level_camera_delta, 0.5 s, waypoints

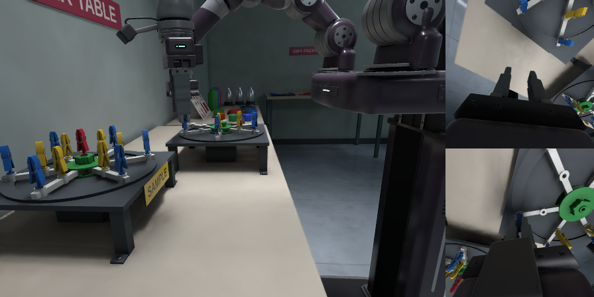R -131 135 868, -1 100 0, 91 1 41, 11. L -83 58 525, 1 100 0, -29 0 96, 36. Base. Camera 291, -1 27 96, 100 3 0

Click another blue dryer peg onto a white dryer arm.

R502497497499496500489 L500499500 B500500500
